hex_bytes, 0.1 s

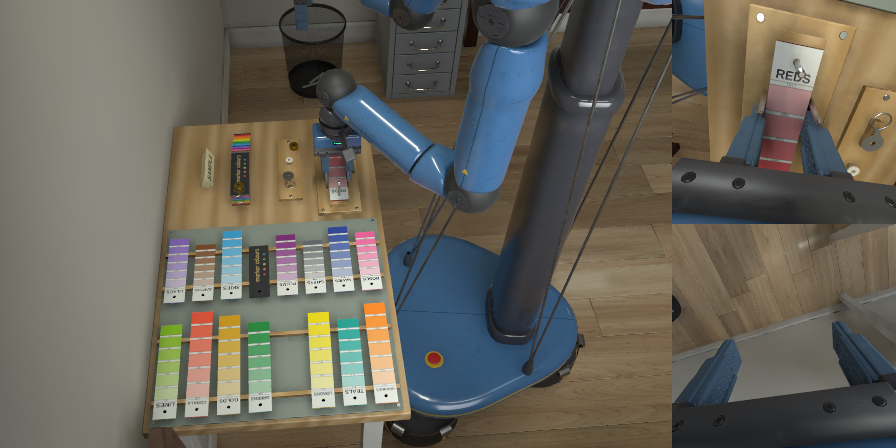R -88 1028 1543, 0 100 0, -6 0 -100, 94. L -8 1100 1065, 0 100 0, -100 0 -8, 38. Base. Camera 1121, -1 77 64, 100 1 0

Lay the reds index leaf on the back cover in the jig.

800800800800800800000800800800800800800703800800800
